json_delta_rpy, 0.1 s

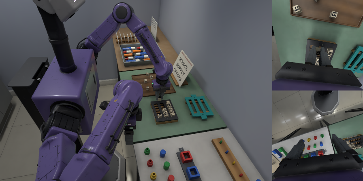R 298 -199 236, 0 0 -100, 0 100 0, 94. L 477 133 85, -1 1 -100, 99 13 0, 17. Base. Camera 307 -588 819, 3 73 -69, 100 -3 1

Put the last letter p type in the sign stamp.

{"left": {"position": {"x": 3.9, "y": -6.8, "z": -1.2}, "grip": 0.12}}
